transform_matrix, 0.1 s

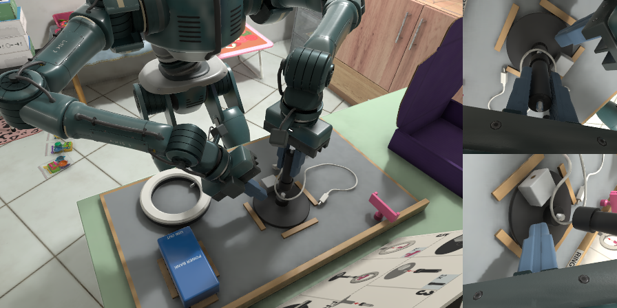R 522 -86 56, 24 65 -72, 25 68 69, 0. L 539 -40 134, 0 0 -100, -96 -29 0, 21. Base. Camera 878 -368 598, -62 36 -69, 48 88 3
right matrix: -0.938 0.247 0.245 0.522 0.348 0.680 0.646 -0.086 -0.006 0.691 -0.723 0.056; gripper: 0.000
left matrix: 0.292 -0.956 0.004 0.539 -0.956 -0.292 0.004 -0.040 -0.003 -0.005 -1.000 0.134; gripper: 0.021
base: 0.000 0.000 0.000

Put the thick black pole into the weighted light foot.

right matrix: -0.937 0.257 0.239 0.501 0.348 0.769 0.537 -0.083 -0.045 0.586 -0.809 0.072; gripper: 0.030
left matrix: 0.293 -0.956 0.005 0.554 -0.956 -0.293 0.003 -0.021 -0.002 -0.005 -1.000 0.145; gripper: 0.015
